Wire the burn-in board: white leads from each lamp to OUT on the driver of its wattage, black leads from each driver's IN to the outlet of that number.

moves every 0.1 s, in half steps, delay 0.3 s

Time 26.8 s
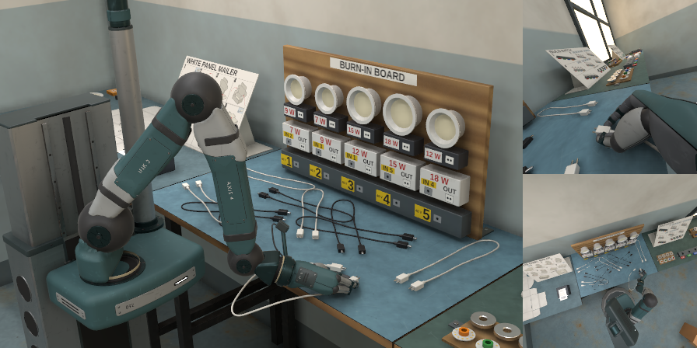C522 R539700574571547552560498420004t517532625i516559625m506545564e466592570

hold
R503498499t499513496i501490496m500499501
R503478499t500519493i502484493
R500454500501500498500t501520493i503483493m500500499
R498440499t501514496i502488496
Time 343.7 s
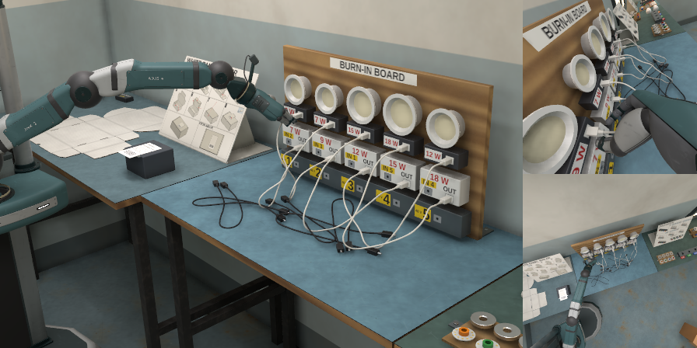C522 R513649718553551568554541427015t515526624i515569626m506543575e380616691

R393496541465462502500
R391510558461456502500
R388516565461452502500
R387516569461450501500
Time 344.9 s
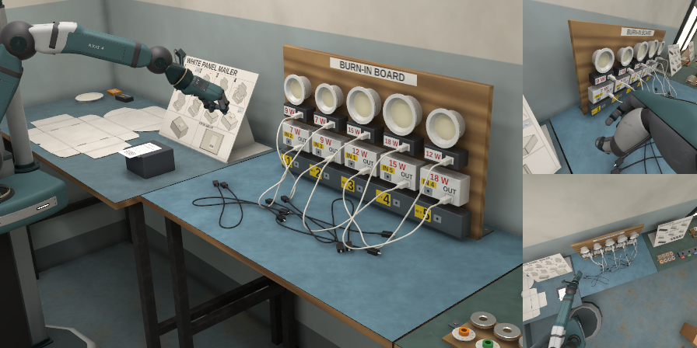C522 R463648733517583554591508459014t515526624i515567626m506543575e344583691

B509500500
B515500500
B521500500
B527500500
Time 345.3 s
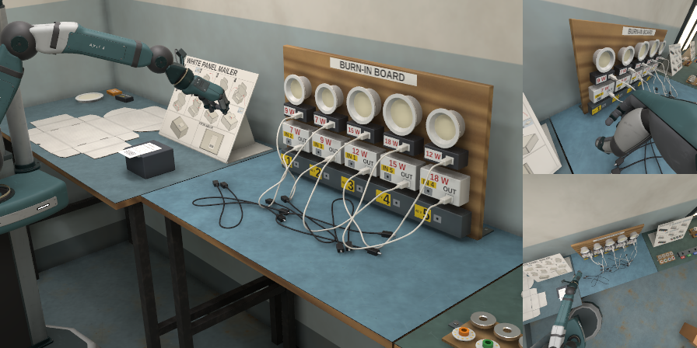C522 R463648733516583554591509459014t515526624i515567626m506543575e344583691

B532500501
B536500501
B541500501
B546500501
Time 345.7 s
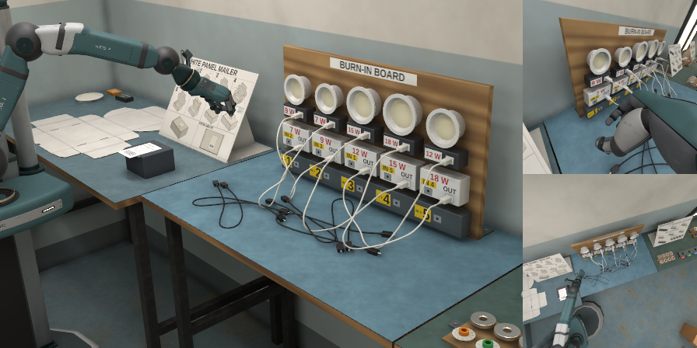C522 R469648728516583554591509459014t515526624i515567626m506543575e350583686

B551500501
B555500501
B559500501
B563500501
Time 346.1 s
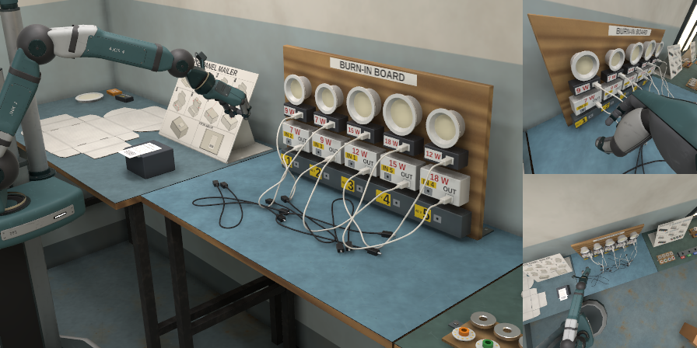C522 R479648718516583554591509460014t515526624i515567626m506543575e362583674

B566500501
B568500501
B571500502
B574500502
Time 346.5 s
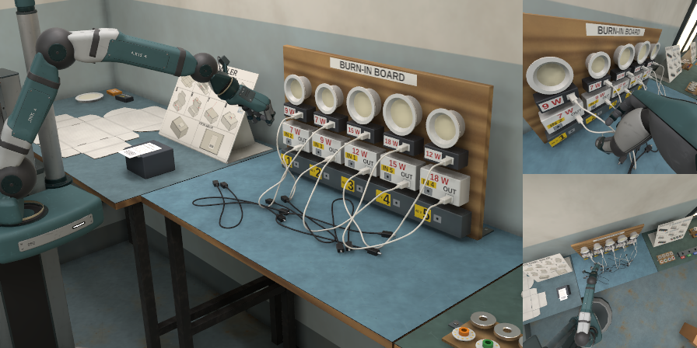C522 R497648700516583554591509460014t515526624i515567626m506543575e379583657

B576500502
B577500502
B578500502
R500500500 B579500502
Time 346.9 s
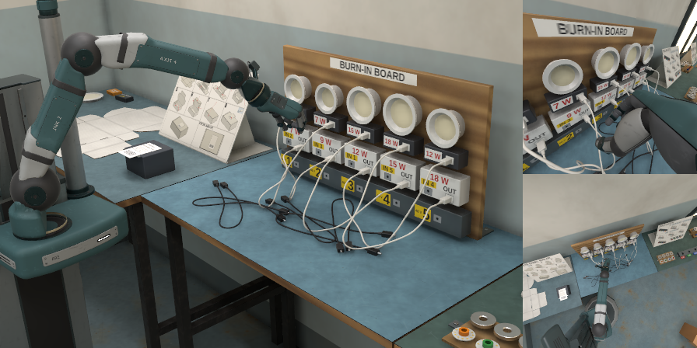C522 R518648680515583554591509460014t515526624i515567626m506543575e399583637

B579500502
B578500502
B578500502
B578500502
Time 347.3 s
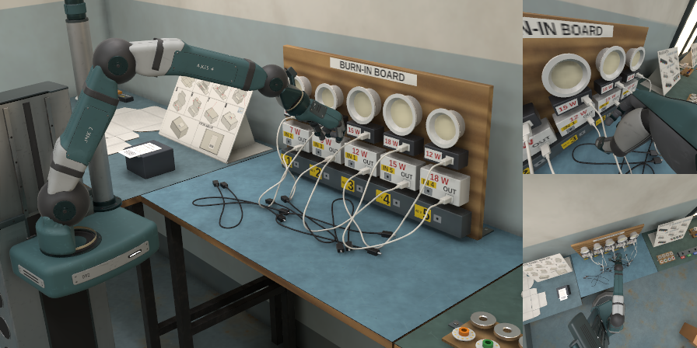C522 R540648658515583554592509461014t515526624i515567626m506543575e422583615

B577500502
B574500501
B572500501
B570500502
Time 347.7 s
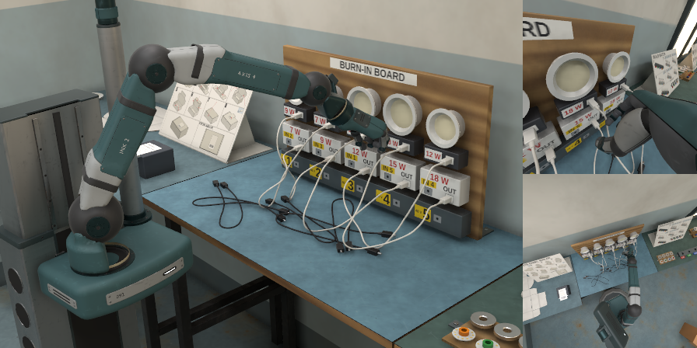C522 R563648637515583554592509461014t515526624i515567626m506543575e445583592

B567500502
B564500501
B561500501
B557500501
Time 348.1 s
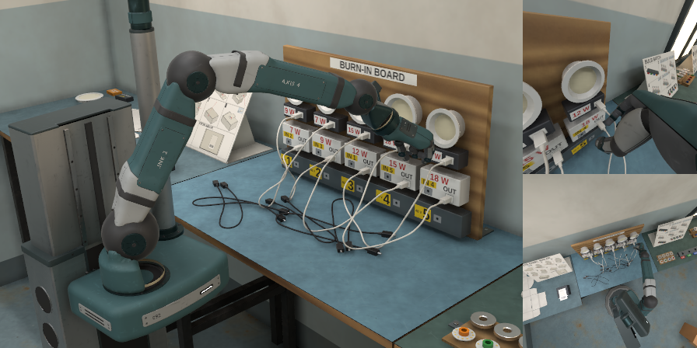C522 R582648619515583554592509462014t515526624i515567626m506543575e467583572

B552500501
B548500501
B544500501
B539500501
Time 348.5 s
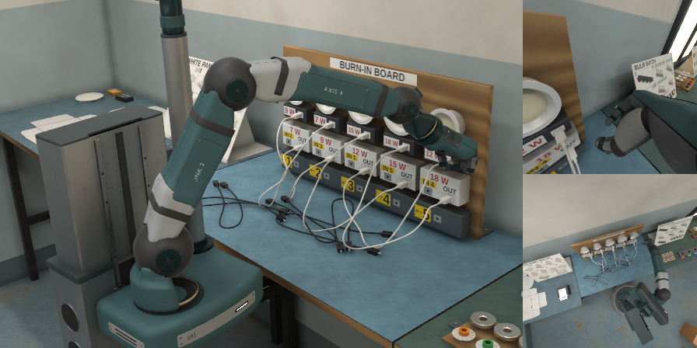C522 R603648599514583554592509462014t515526624i515567626m506543575e485583554

B533500501
B528500501
B523500501
B518500500
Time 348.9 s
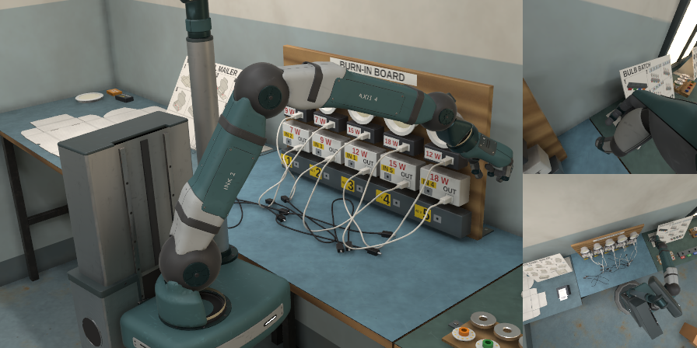C522 R616648587514583554592509462014t515526624i515567626m506543575e498583542

B512500500
B507500500
hold
hold
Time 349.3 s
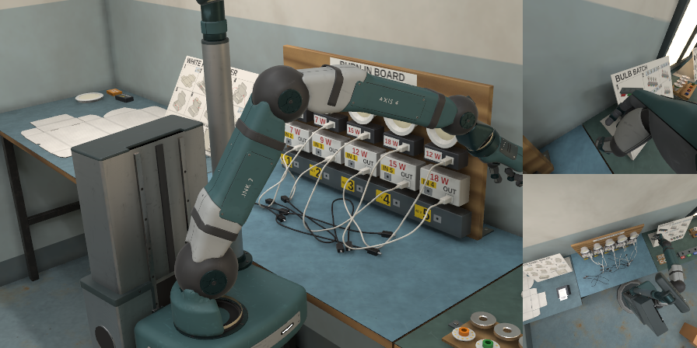C522 R623648581514583554592509462014t515526624i515567626m506543575e506583535

hold
R464464529488480498500
R430428557474460497500
R404412575468446495500
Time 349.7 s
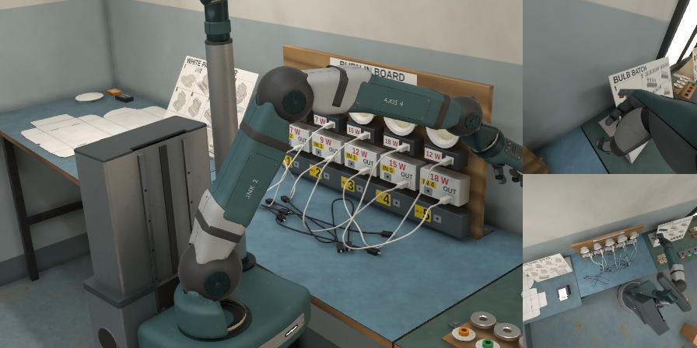C522 R624648580514583554592509462014t515526624i515567626m506543575e507583534

R400428580466442494500
R395452589465436491500
R386472594463432491500
R384502595464430489500
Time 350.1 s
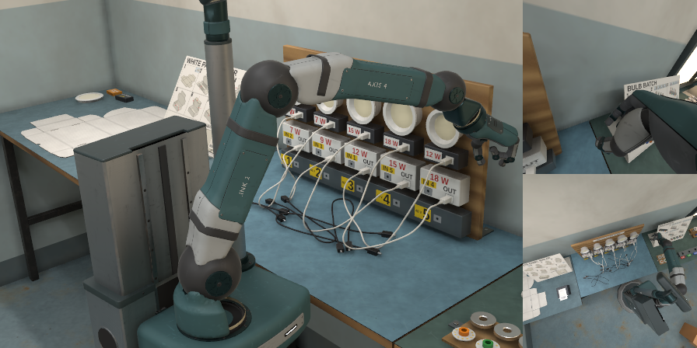C522 R612637588505590544599502484014t515526624i515567626m506543575e499580534

R386530594466430489500
R389554591468432488500
R394574584473436488500
R412598572479446488500
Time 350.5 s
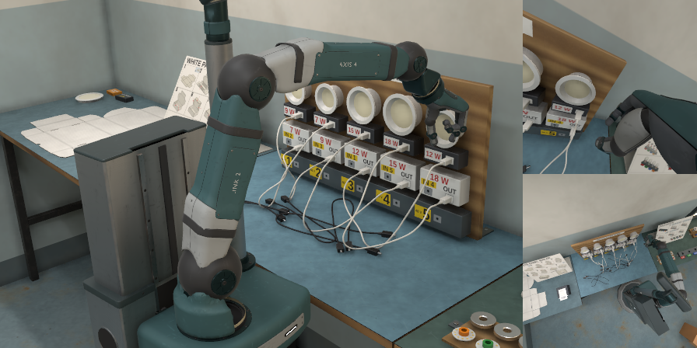C522 R590631604497598520595496530014t515526624i515567626m506543575e490577535

R431618560484456492500
R459634542489472496500
R480642527494486498500
R494644517
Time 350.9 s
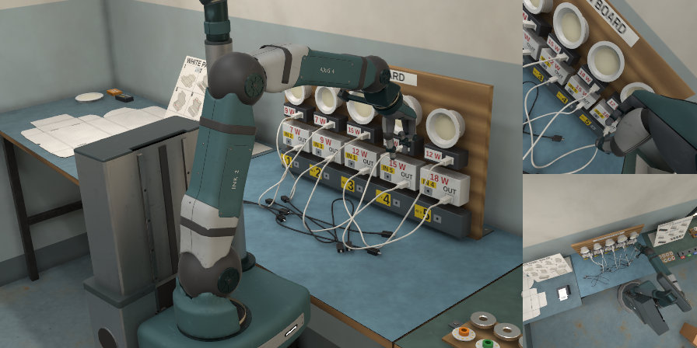C522 R571645619503600500573498569014t515526624i515567626m506543575e487577538

R500636511
R500588504
R499534502
hold
